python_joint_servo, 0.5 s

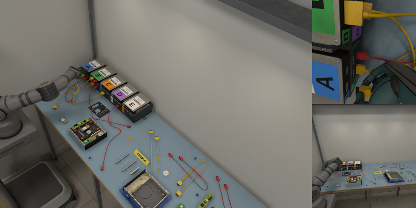R joints 36 69 65 89 137 -22 -23, 627 194 84, 63 77 -9, -13 -1 -99, 0, tips 15 29 91, 16 46 93, 6 37 56. Torso joints 565. Base. Camera -26 -1078 1203, 54 45 -72, 71 -70 10
arm.servo_j([0.627, 1.212, 1.138, 1.548, 2.384, -0.376, -0.399])
arm.gripper.move(0.000)
arm.move_thumb(0.015, 0.029, 0.091)
arm.move_index(0.016, 0.046, 0.093)
arm.move_middle(0.006, 0.037, 0.056)
torso.move(0.565)
base.move(0.000, 0.000, 0.000)

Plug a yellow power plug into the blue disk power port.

arm.servo_j([0.624, 1.187, 1.141, 1.559, 2.389, -0.438, -0.397])
arm.move_thumb(0.015, 0.038, 0.087)
arm.move_index(0.017, 0.038, 0.088)
